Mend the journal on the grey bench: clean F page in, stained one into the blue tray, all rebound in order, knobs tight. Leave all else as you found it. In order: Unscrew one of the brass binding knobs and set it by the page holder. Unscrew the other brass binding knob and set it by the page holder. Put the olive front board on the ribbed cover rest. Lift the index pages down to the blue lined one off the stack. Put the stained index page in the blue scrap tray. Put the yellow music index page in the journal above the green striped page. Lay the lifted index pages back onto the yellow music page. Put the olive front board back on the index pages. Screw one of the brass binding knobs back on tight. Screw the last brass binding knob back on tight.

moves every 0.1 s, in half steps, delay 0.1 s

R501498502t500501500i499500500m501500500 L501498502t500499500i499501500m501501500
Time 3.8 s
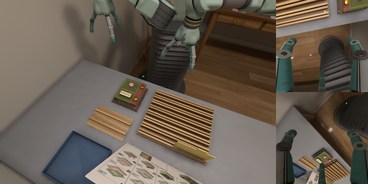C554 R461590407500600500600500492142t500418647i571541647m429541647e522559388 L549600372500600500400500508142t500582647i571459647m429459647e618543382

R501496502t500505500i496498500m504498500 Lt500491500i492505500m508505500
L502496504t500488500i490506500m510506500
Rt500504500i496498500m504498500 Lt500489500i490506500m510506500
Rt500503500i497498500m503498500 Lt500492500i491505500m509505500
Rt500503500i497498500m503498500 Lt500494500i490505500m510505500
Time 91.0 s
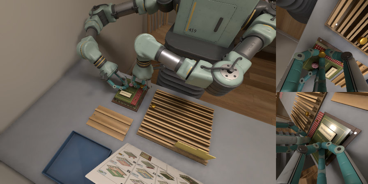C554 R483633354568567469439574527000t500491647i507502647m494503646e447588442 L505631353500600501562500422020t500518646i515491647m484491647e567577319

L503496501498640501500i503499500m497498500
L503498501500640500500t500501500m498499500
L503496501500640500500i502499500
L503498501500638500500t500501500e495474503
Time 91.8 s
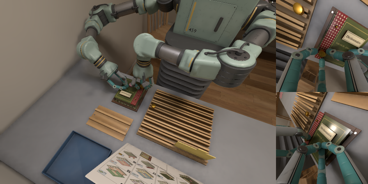C554 R483633354568567469439574527000t500491647i507502647m494503646e447588442 L505631353500600500410500457028t500522646i519489647m481489647e566563318

L503496501501640502500
L503498501498640501500
L503496501501638502500
L503498501500638500500
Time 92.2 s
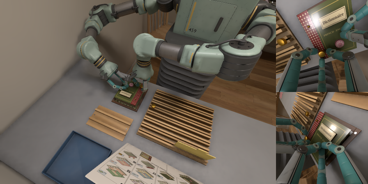C554 R483633354568567469439574527000t500491647i507502647m494503646e447588442 L505631353500600500405500530028t500522646i519489647m481489647e565557319

L503498501500638500500e495484507
L503498501500640500500
L503498501501640502500
L503496501501638502500
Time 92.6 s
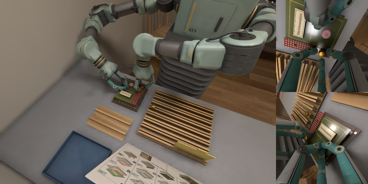C554 R483633354568567469439574527000t500491647i507502647m494503646e447588442 L505631353500600500469500595028t500522646i519489647m481489647e564553320

Rt500503498 L503496501501638502500
L503496501500638500500
L503496501498640501500
L503498501498634501500
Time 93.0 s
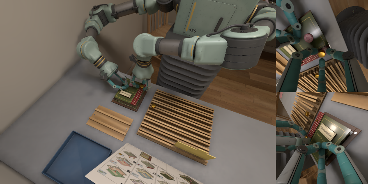C554 R483633354568567470439574527000t500491646i507502647m494503646e447588442 L505631353500600501551499586028t500522646i519489647m481489647e564549321

L503500501500598500500
L503502501t500497501i497502500m503502500
L503502501t500496501i495503500m505503500
L503500501500502500500t500495500
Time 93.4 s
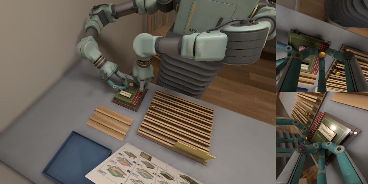C554 R483633354568567469439574527000t500491646i507502647m494503646e447588442 L505631353500600500592500539027t500521646i519489647m481489647e563547322

L503498501t500494500i495503500m505503500
Lt500494500i495503500m505503500
Lt500498499i497502498m503502498
Lt500494496i492505495m509505495
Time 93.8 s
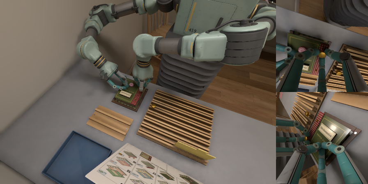C554 R483633354568567469439574527000t500491646i507502647m494503646e447588442 L505632353500600500592500538017t500516648i515492648m485491648e563548322

Lt500490494i487507492m514508491
Rm505498498 L503498501500494500500t500489494i486508491m515508491
L503498501500458500500i486507492m514508492e499512498
Rt500504499 L503496501500412500500
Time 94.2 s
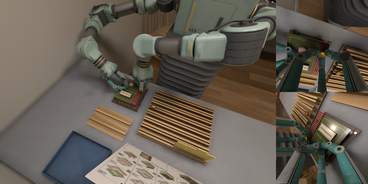C554 R483633354568567470439574527000t500491646i507502647m494503646e447588442 L505632353500600500591500540015t500516646i514493646m487492646e563548322

L503496501500376500500
L503496501500364500500
Rt500504498 L503496501500362500500e502522495
L503496501500360500500
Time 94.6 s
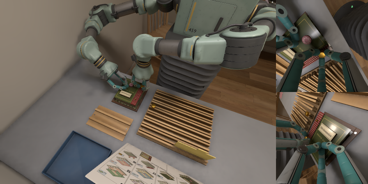C554 R483633354568567470439574527000t500491647i507502647m494502647e447588442 L505632353500600501543499590015t500515646i514493646m487492646e564550321

L503496501500360500500
L503496501500360500500
L503496501500362500500e503526494
L504496503500360500500
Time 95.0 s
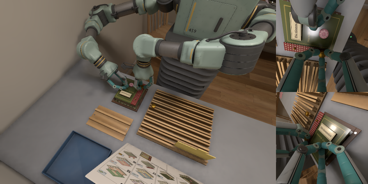C554 R483633354568567470439574527000t500491647i507502647m494502647e447588442 L505632353500600501460499592015t500515646i514493646m487492646e564553320

L504496503500360500500
L504496503500360500500
L503498501500362500500
Rm504499498 L503496501500362500500i486505493m513509492e499532498
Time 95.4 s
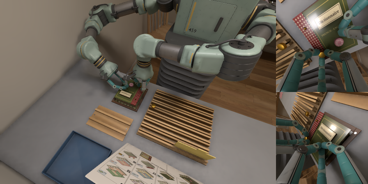C554 R483633354568567470439574527000t500491647i507503647m494503647e447588442 L505632353500600501405499530015t500516646i514493646m487492646e565558318

L503496501500362500500
L503496501500360500500
L503496501500360500500
L503496501500360500500
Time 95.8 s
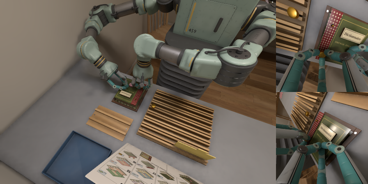C554 R483633354568567469439574527000t500491647i507503647m494503647e447589442 L505632353500600500414500449015t500515646i513492646m486492646e566563318

L503496501500360500500e503538501
L503496501500362500500
L503498501500362500500
L503496501500362500500
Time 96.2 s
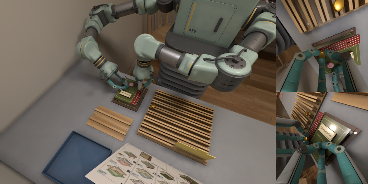C554 R483633354568567469439574527000t500491647i507502647m494503647e447588442 L505632353500600500481500402015t500515646i513492646m486492646e566569318

L503496501500360500500
L503496501500360500500
Rt500503498 L503496501500360500500e499546512
L503496501500366500500
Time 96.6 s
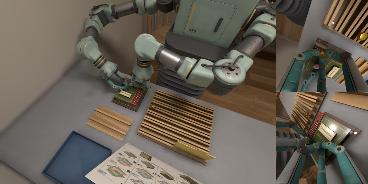C554 R483633354568567469439574527000t500491647i507503647m494503647e447588442 L505632353500600500562500421015t500515646i513492646m486492646e566575318

L503498501500404500500
L503498501500450500500
hold
hold
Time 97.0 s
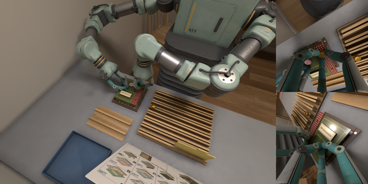C554 R483633354568567469439574527000t500491646i507502647m494503646e447588442 L505632353500600500593500464015t500515646i513492646m486492646e567582320

hold
L503496501500548500500t500495498i493504497m508504496
L503494501500594500500t500499500i499500500m501500500
L503492501500630500500t500501500i501499500m499499500
L503492501501638502500t500503500i502499500m498498500
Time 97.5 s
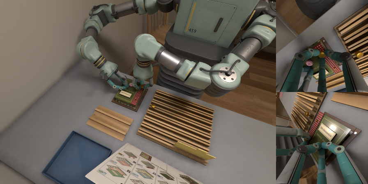C554 R483633354568567469439574527000t500491646i507502647m494502646e447588442 L505631353500600500582500443016t500516646i513492646m485492647e567579319

L503494501501638502500t500504499i503499499m498498499
L503496501501638502500i503499499m498498499
L503498501498638501500t500502500i503499500m497498500
L503498501498640501500t500502500e497466499
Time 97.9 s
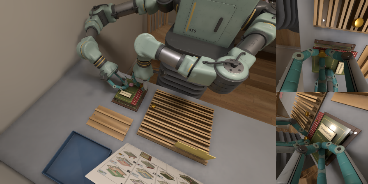C554 R483633354568567469439574527000t500491646i507502647m494503646e447588442 L505631353500600501512501401023t500520646i516490646m483490646e566571318

L503496501500640500500i502499501
L503496501500640500500
Rm504499498 L503496501500638500500
L503498501501638502500t500500501
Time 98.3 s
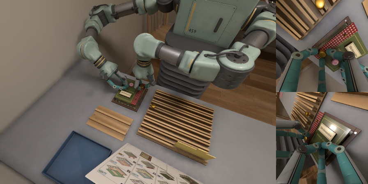C554 R483633354568567469439574527000t500491646i507502647m494502646e447589442 L505631353500600500442500419027t500522646i518489646m481489647e566565318

L503498501500638500500
L503498501500640500500e497480504
L503496501498640501500
L503496501501638502500
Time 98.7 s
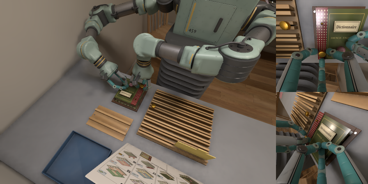C554 R483633354568567469439574527000t500491646i507502647m494502646e447589442 L505631353500600500400500500028t500522647i519489647m481489647e565559318

L503498501501638502500
L503498501500638500500
L503498501500640500500
L503496501500640500500
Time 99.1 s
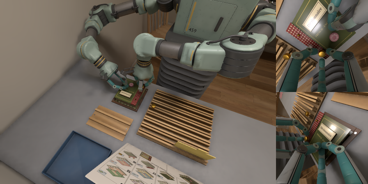C554 R483633354568567469439574527000t500491646i507502647m494503646e447588442 L505631353500600500434500575028t500522647i519489647m481489647e565555319

L503498501500640500500
Rt500504499 L503496501501638502500
L503498501500638500500e497490506
Rt500504498 L503496501501638502500
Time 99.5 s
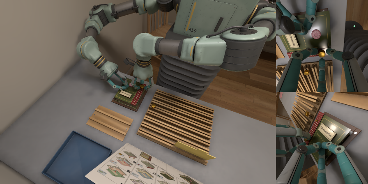C554 R483633354568567469439574527000t500491646i507502647m494503646e447588442 L505631353500600500513500599028t500522647i519489647m481489647e564550320

L503498501500640500500
L503498501500632500500
L503500501500592500500
L503500501501546502500t500495500i496502500m504502500
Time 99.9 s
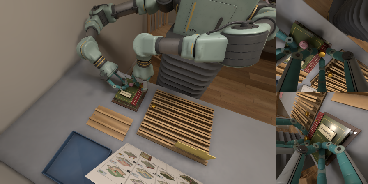C554 R483633354568567470439574527000t500491646i507503647m494503646e447588442 L505631353500600500583500557028t500522647i519489647m481489647e564548321

L503502501t500494500i496503500
L503500501500502500500t500494500i496503500m504503500
Lt500494500i495503500m504503500
Lt500499500i495503500m504503500
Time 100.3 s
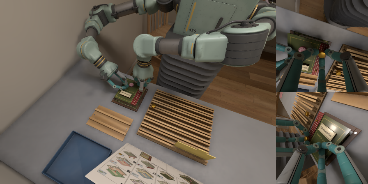C554 R483633354568567469439574527000t500491646i507503647m494503646e447588442 L505631353500600501592500539020t500517647i516491647m484490647e564548321

Lt500497499i499501499m502501499
Lt500493496i494503496m507504496
Lt500489494i489506493m511506493
L503498501500492500500t500487494i486508492m514508492
L503498501498452501500
L503496501500408500500
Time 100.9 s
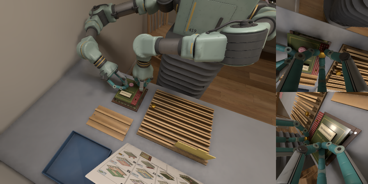C554 R483633354568567469439574527000t500491646i507503647m494503646e447588442 L505632353500600501592500539015t500515647i514492646m486492646e563548321

L503496501500374500500
L502496499500364500500e504526491
L503496501500360500500
L503498501500360500500
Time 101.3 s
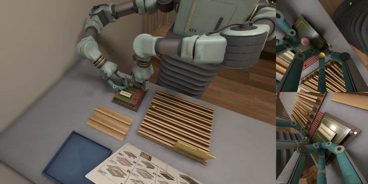C554 R483633354568567469439574527000t500491646i507503647m494503646e447588442 L505631353500600500550499587015t500515647i514492646m486492646e564550321

L503496501500360500500
L503496501500362500500
L503496501500362500500
L503498501500362500500
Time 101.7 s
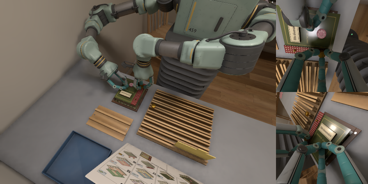C554 R483633354568567469439574527000t500491646i507502647m494503646e447588442 L505631353500600501468499595015t500515647i514492646m486492646e564554319

L503498501500360500500
L503496501500360500500
L503496501500360500500
L503496501499360498500e499532498
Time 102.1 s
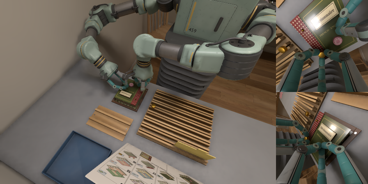C554 R483633354568567469439574527000t500491646i507503647m494503646e447588442 L505631353500600501408499539015t500515647i514493646m486492646e565557318

L503498501499360498500
L504498503500362500500
L504496503500362500500
L504496503500362500500
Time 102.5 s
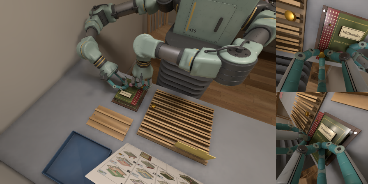C554 R483633354568567469439574527000t500491646i507502647m494503646e447588442 L505631353500600500410500456015t500515647i514493646m486492646e565563318

L503496501500360500500
L503498501500360500500e500544504
L503498501500360500500
L503496501500362500500i485507492m512509493
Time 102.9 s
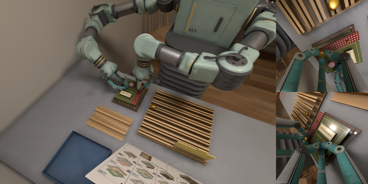C554 R483633354568567469439574527000t500491646i507502647m494503646e447588442 L505631353500600500473500404015t500515647i514493646m486492646e566568318

L503496501500362500500
L503496501500362500500
L501498502500360500500
L501496502500368500500
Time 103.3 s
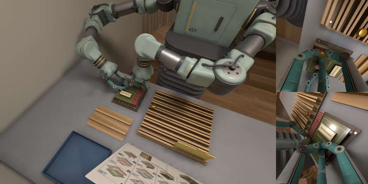C554 R483633354568567469439574527000t500491646i507503647m494503646e447588442 L505631353500600500555500416015t500515647i514492646m486492646e567576318

L501498502500408500500
L503498501500454500500
hold
hold
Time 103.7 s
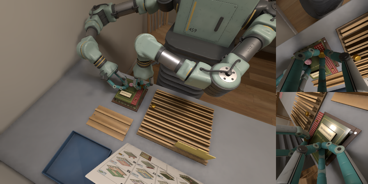C554 R483633354568567469439574527000t500491646i507503647m494503646e447588442 L505631353500600500593500463015t500515647i514492646m486493646e567580320

hold
L503496501500548500500t500494497i493504496m506504497
L501494502500596500500t500501500i500501500m501500500
L501494502500634500500t500502500i502500500m499499500e498462492
